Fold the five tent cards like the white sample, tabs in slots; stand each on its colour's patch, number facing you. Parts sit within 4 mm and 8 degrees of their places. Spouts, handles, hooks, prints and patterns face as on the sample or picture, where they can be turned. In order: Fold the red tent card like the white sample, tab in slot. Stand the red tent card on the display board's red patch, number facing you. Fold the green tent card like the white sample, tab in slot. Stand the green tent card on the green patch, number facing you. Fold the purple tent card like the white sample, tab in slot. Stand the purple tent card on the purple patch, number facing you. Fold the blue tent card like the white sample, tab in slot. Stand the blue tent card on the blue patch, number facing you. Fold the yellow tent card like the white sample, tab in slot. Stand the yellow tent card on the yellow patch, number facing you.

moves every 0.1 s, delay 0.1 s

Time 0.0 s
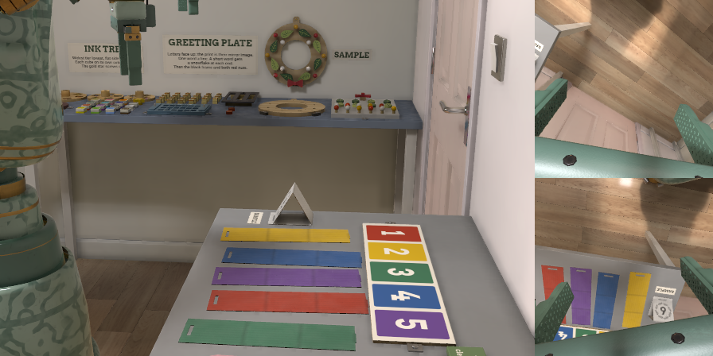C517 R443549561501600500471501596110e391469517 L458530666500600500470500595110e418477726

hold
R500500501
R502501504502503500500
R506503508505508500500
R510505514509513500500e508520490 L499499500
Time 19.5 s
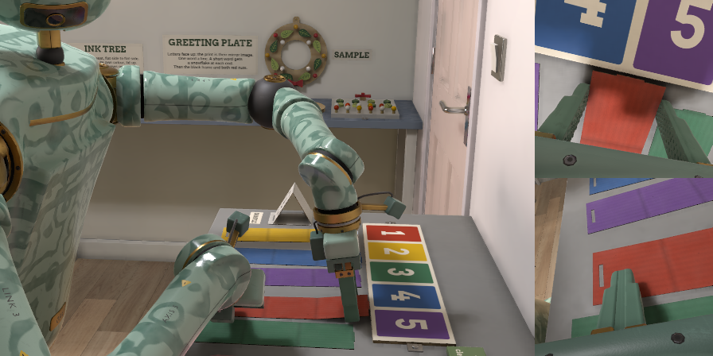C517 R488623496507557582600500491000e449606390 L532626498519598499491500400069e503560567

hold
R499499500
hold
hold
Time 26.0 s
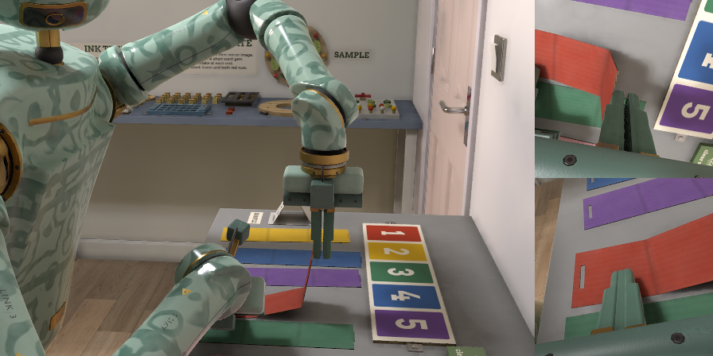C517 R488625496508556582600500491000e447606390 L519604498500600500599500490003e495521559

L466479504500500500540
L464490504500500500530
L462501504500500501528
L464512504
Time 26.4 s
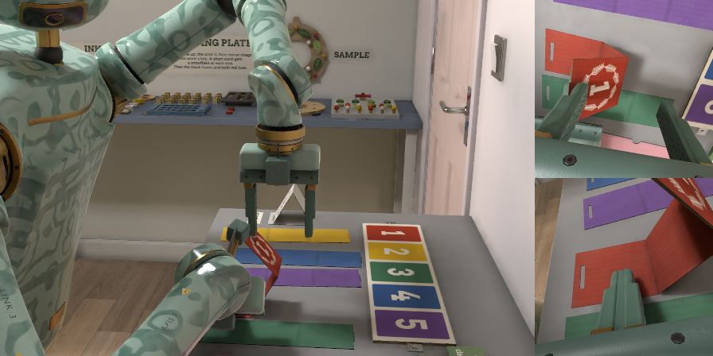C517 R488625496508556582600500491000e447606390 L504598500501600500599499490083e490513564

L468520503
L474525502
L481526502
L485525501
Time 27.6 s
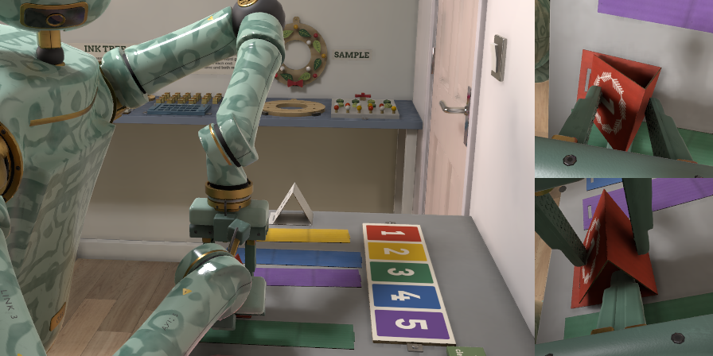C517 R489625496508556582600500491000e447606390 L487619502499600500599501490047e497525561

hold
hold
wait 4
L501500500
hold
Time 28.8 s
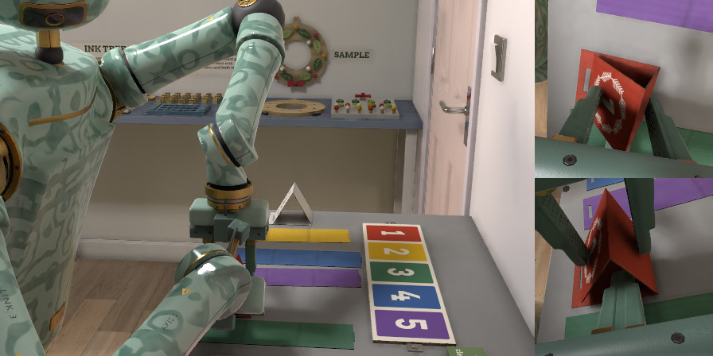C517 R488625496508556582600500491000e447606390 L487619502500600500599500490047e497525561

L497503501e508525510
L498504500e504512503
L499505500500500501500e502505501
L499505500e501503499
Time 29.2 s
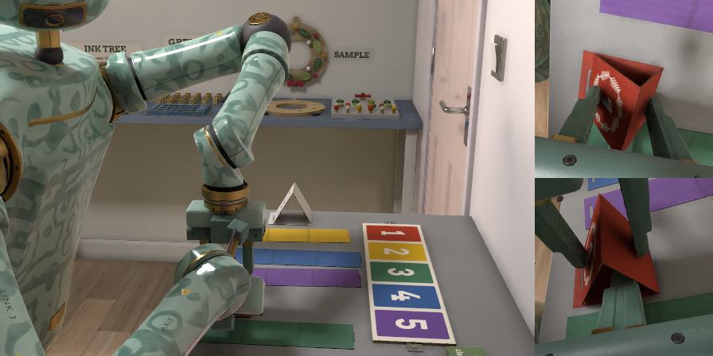C517 R488625496507556582600500491000e447607390 L486620502501600500599499490047e500534565

hold
L498503501
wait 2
L499503501
L499504501
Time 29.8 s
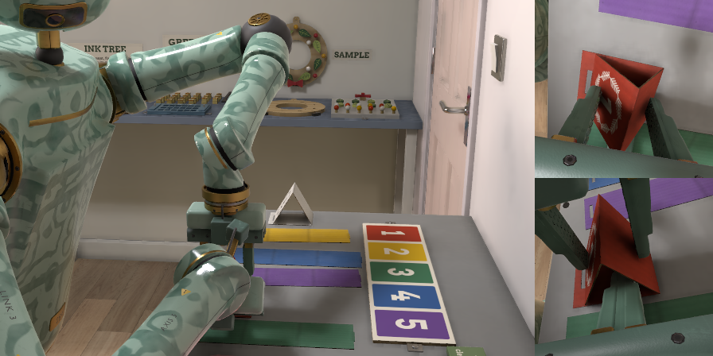C517 R488625496507556582600500491000e447607390 L486621502501600499599499490047e500534565

L500504501
L499504501
L499504500
hold
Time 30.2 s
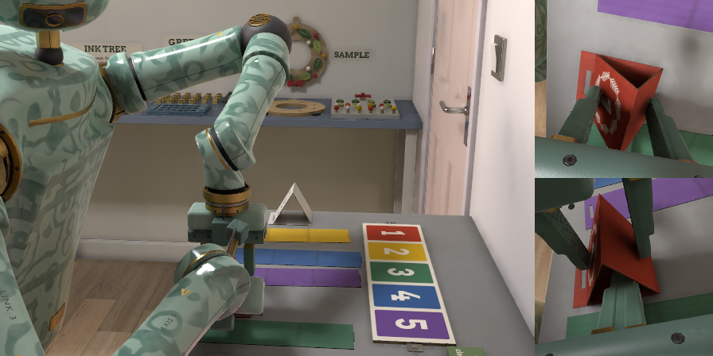C517 R488625496507556582600500491000e447607390 L486621502501600500600499490047e500535565

L499504501
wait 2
L499502501
L499500501
L499498500
L499496500500500500500
hold
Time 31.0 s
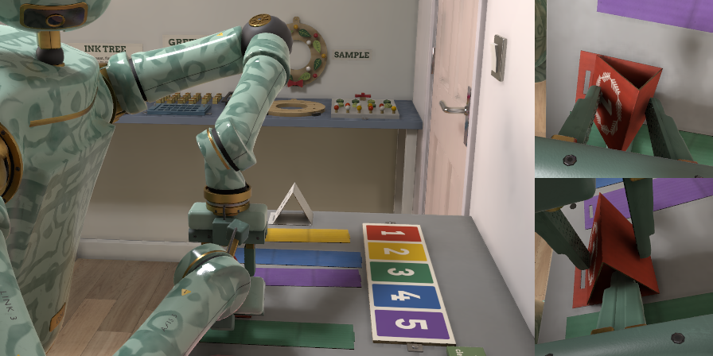C517 R488625496508556582600500491000e447607390 L487621502500600500600500490047e500535565

hold
hold
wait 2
R500500500500500500500
hold
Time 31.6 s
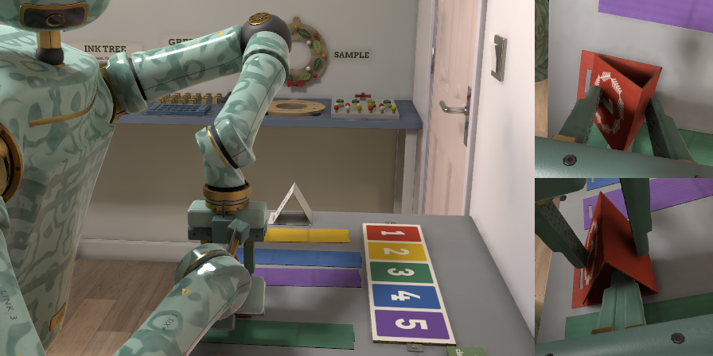C517 R488625496508556582600500491000e448607390 L486620502501600500600499490047e500534565

hold
hold
hold
R498498500
R496496500
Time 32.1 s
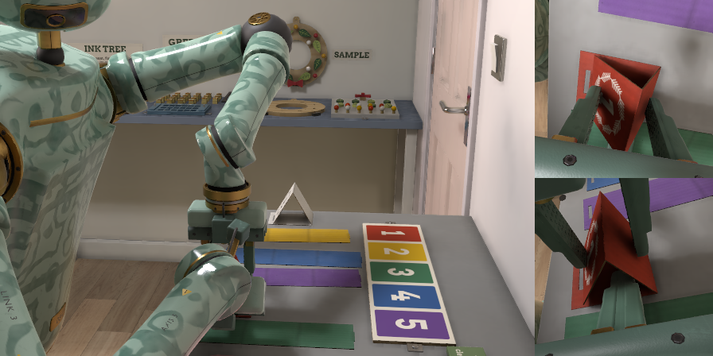C517 R488625496508556582600499491000e447607390 L486620502501600500600499490047e500534565

R493497500499499500500
R491500501498498501500
R494504501
R498507500
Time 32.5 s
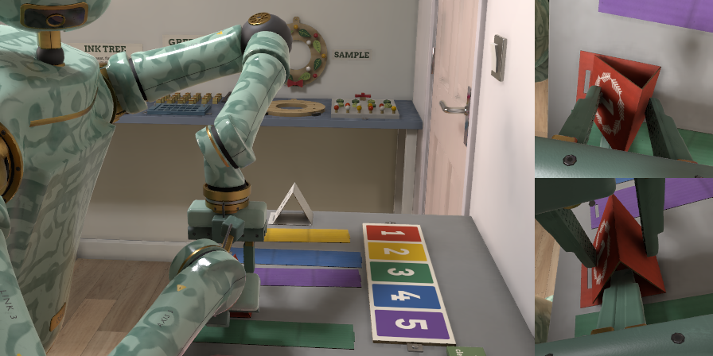C517 R486624496506558582600500492000e448606389 L486620502500600500600500490047e500534565

R499506500
hold
hold
L498501500500501500500
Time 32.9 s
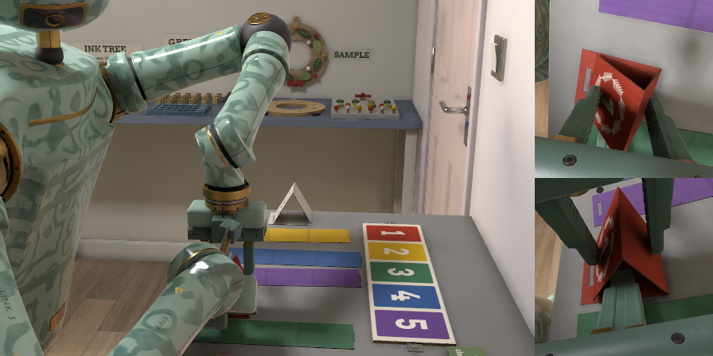C517 R485625496506557582600500493000e447606389 L486620502501600500600499490047e500534565

L497501501500502500500
L497502501
L499503500
L500503500
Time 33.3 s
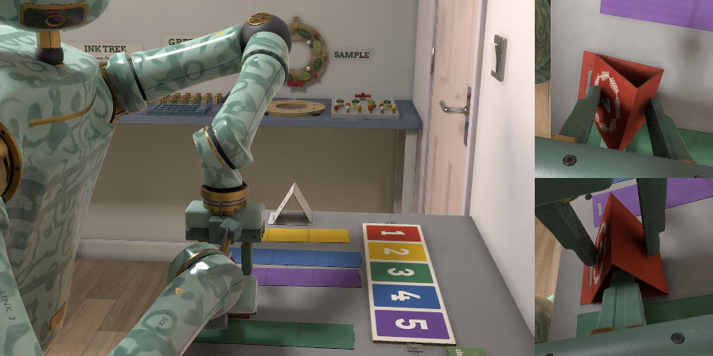C517 R485625496506557582600500493000e447607389 L485620502501600500599499488047e500534565

L500504500
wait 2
L500502500501500501512
L500499501501501501540
R500503499499501500500 L500495500500503500540
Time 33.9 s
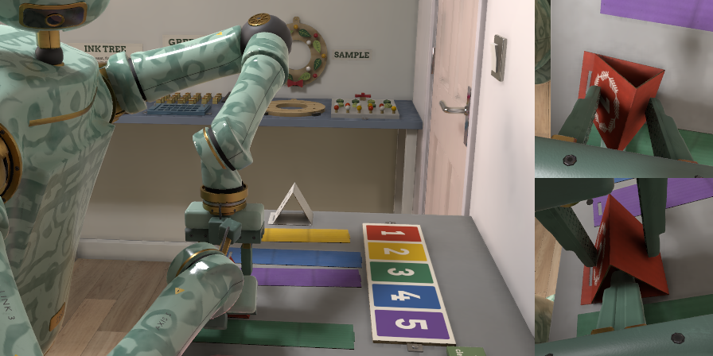C517 R485625496506557582600500493000e447607389 L485621502501600500599499488047e500534565

R499501499499502500500 L500491500501506499540
R499498498499503501500 L501487500503515496540
R499493494499504501500 L502485500504525494534
R498486485 L502487501505533493500
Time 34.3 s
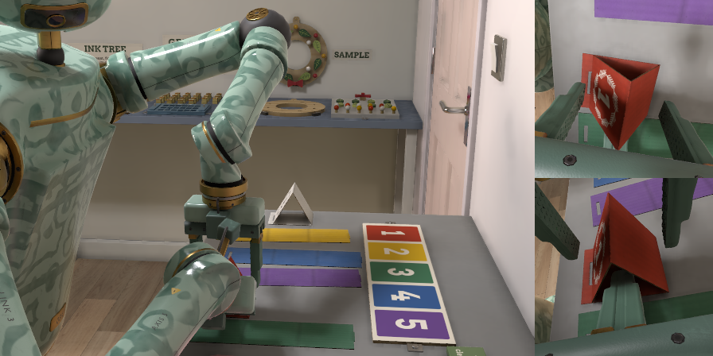C517 R485625496508557582600500491000e446607389 L486618502502600501598499480077e499531564

R496482476 L502492501506538493500
R496479470 L502497500507538492500
R496479469 L502499500507539491500e491482484
R497483475500500500500 L502499499507539491500
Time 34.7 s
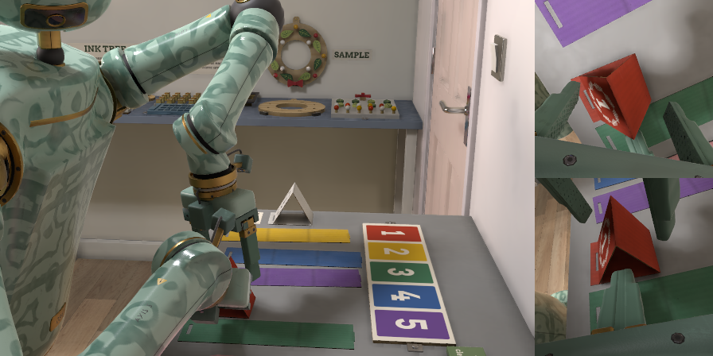C517 R484617486510558581599500488000e442600381 L487614502516599505570492429096e496523558

R498488483 L502500499507539492500
R499494492 L502505499506537493500
L501509499505534493500e494493488
R499500500 L500509499504526494500
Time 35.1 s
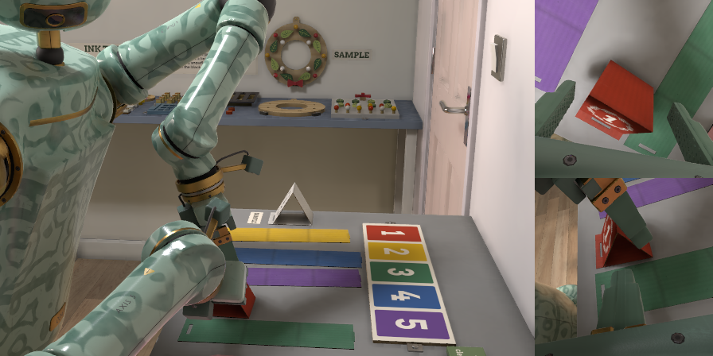C517 R483612478510558581599500488000e437594375 L488614502530595501516496401095e493517553

L500507499503517496500
L500504500
L500502500500502500500
hold
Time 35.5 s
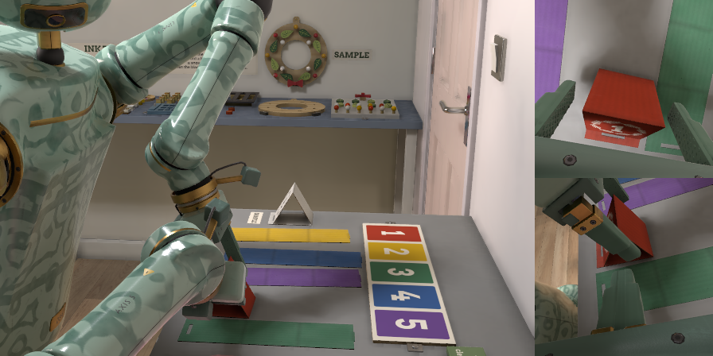C517 R483612478510558581599500488000e437594375 L488618502536593496488500401095e491516550

hold
L499499500500499500470
hold
hold
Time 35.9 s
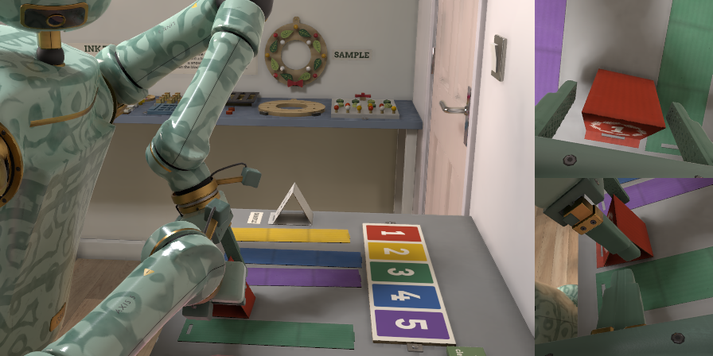C517 R483612478510558581599500488000e437594375 L488618501536593495487500401093e491516550

hold
L500499500
L502497500
L504494501
L508492505
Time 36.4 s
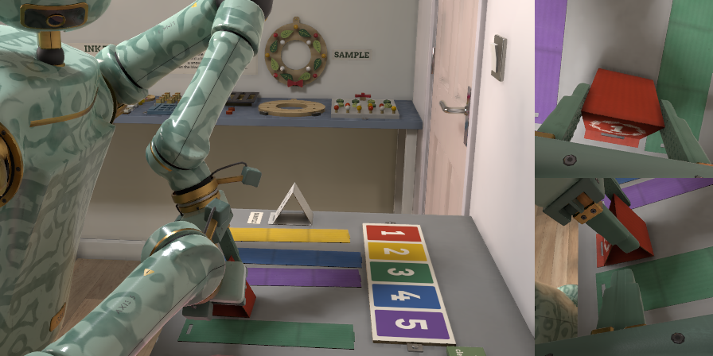C517 R483612478510558581599500488000e437594375 L489617501536593496488500401069e491516550

L513490511
L519490519
L525491525e501504542
L529493532500499499500e504515555
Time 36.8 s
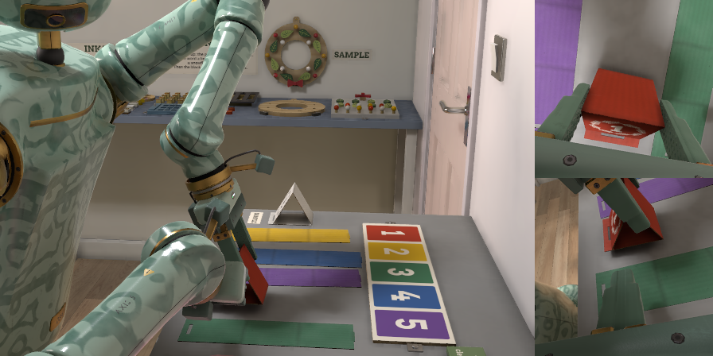C517 R483612478510558581599500488000e437594375 L495613506535593495488500401069e490513559

L532497538e500518557
L532498541501499500500e495521558
L532498541501499500500e491523555
L532498540e487522549
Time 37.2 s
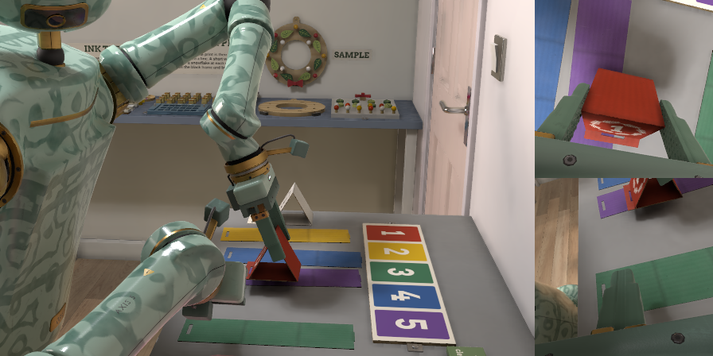C517 R483612478510558581599500488000e437594375 L508612522535593495488500401069e490521585

L532498540501499499500e485522545
L532499540e485524538
L532498541500499499500e482523534
L532498540500499500500e484517526
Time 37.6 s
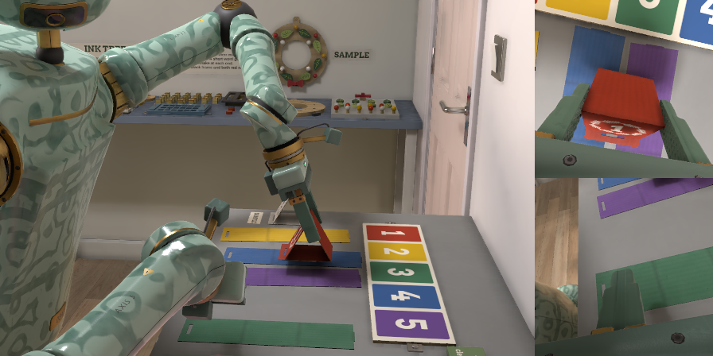C517 R483612478510558581599500488000e437594375 L523611539535593496489500401069e484532605

L532498540501499500500
L532498540e488512516
L532498540500499499500e490515514
L532499539
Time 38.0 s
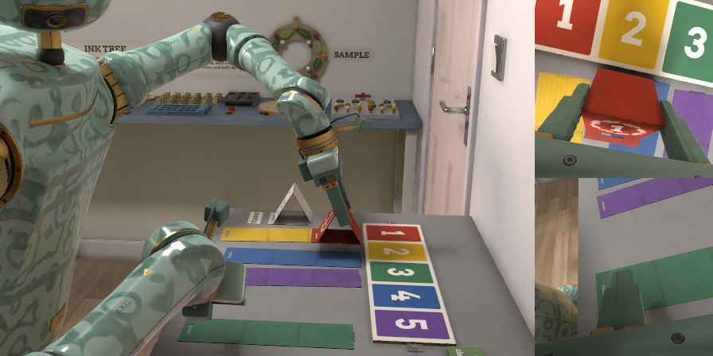C517 R483612478510558581599500488000e437594375 L535611555535594497490500400069e478538615

L531500535
L532501528
L532503521500499500500
L529505513
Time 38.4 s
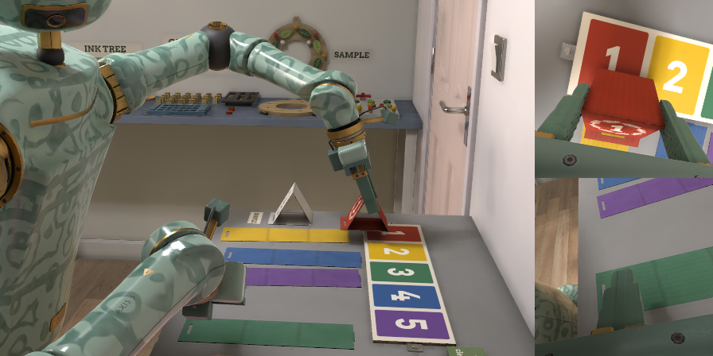C517 R483612478510558581599500488000e437594375 L552612573536593496491500400069e477542617

L524506507
L516504501
L510502498
L505501499
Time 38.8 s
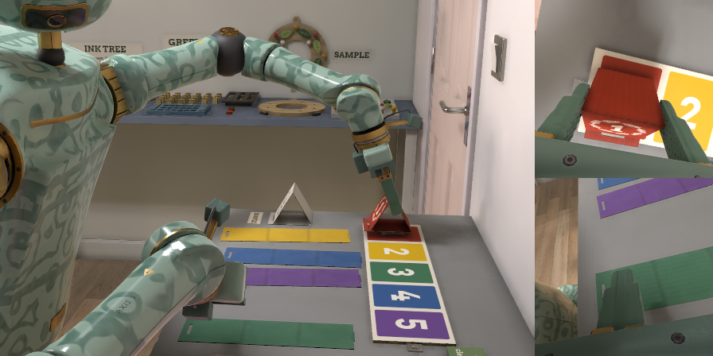C517 R483612478510558581599500488000e437594375 L562614577535593497492500400069e482545612

hold
hold
hold
hold
hold
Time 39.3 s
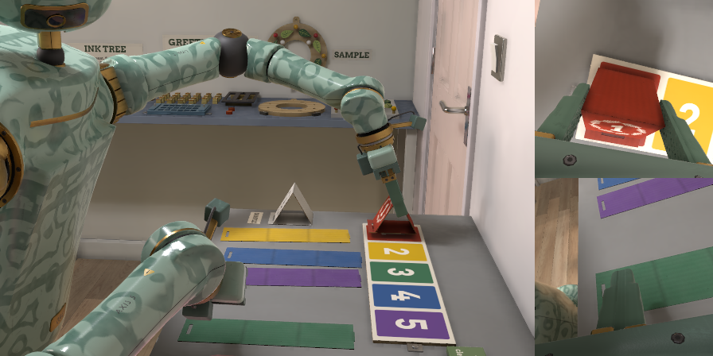C517 R483612478510558581599500488000e437594375 L564615577536593497492500400069e483545611

L499499499
hold
L499499500
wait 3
L501500498
L502502497500501500500
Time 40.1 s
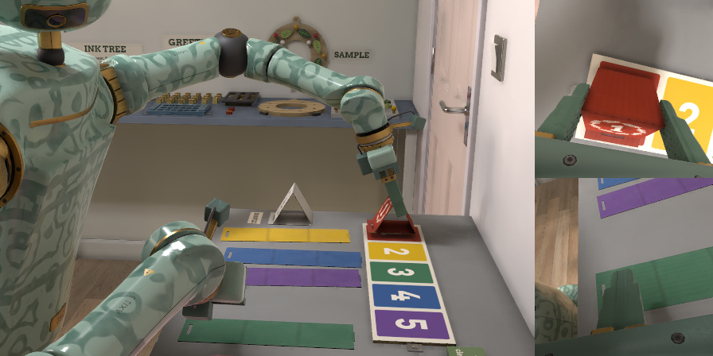C517 R483612478510558581599500488000e437594375 L564614577536593497492500400069e483545611

L502503497
L501503498
L501503498
L500503499
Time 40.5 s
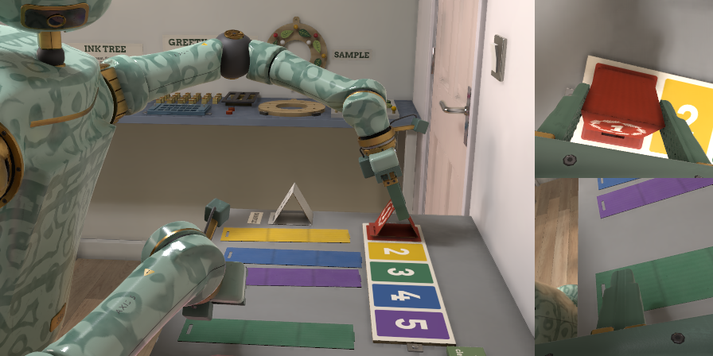C517 R483612478510558581599500488000e437594375 L565616576536593497491500400069e484546610

L500503500500501500500
L500503500
L499499500500500500500
hold
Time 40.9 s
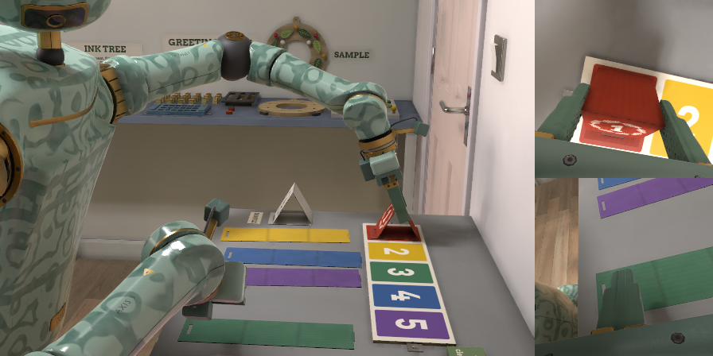C517 R483612478510558581599500488000e437594375 L565617575536593496490500400069e484546610

hold
hold
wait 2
L500499500500500500510
L500499500500500500506
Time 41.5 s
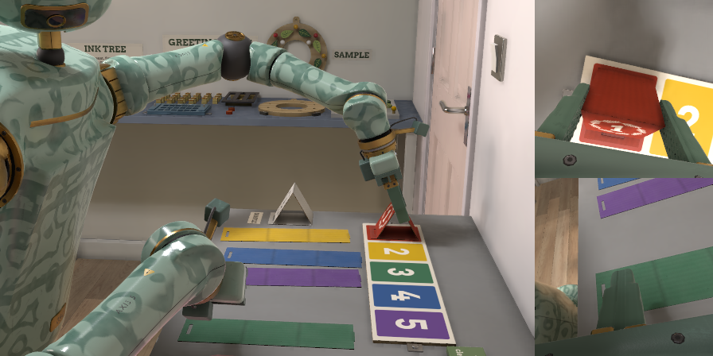C517 R483612478510558581599500488000e437594375 L565617575536593497490500400069e484546610

hold
hold
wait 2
L495496500
L490491501
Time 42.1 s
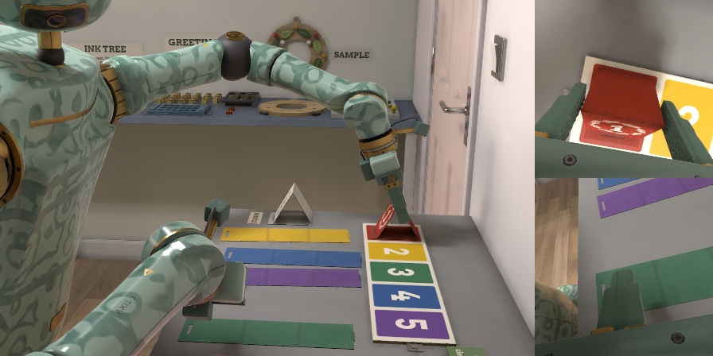C517 R483612478510558581599500488000e437594375 L565617575536593497490500400075e484546610

L484484502
L478479501
L473477497501500501500
L472479490
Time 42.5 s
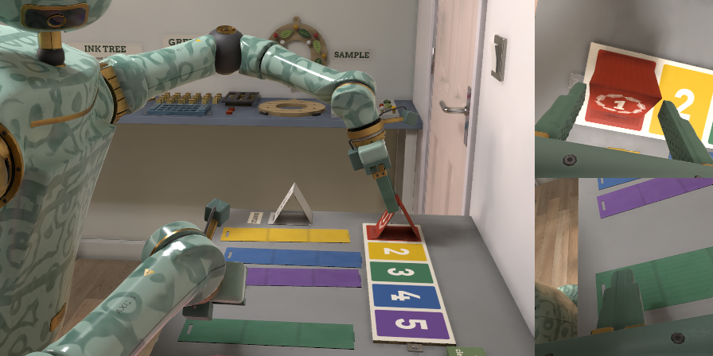C517 R483612478510558581599500488000e437594375 L558611576536593496490500400075e479543615

L475487479500500503500
L480496469500500504504
L484503458501500505500
L487508452500500505500e523492474
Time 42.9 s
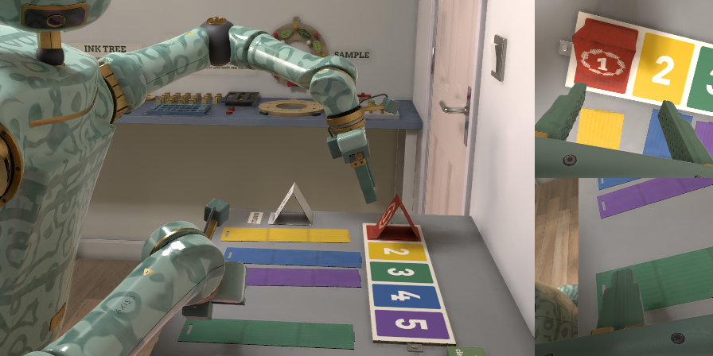C517 R483612478510558581599500488000e437594375 L547605567533595497490500400079e477539615

L487510449500500505500
L487511450500500506500
L487511450500500506500
L488510450500500505500
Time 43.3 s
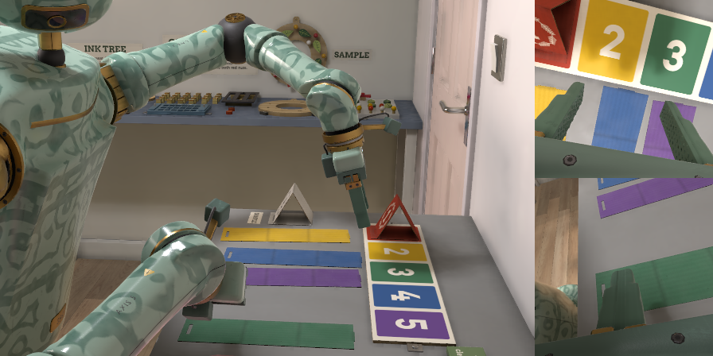C517 R483612478510558581599500488000e437594375 L542609548526597498491501400079e488537602

L488510450500500505500
L487510450500500505500
L487510450500500505500
L488510450500500505500
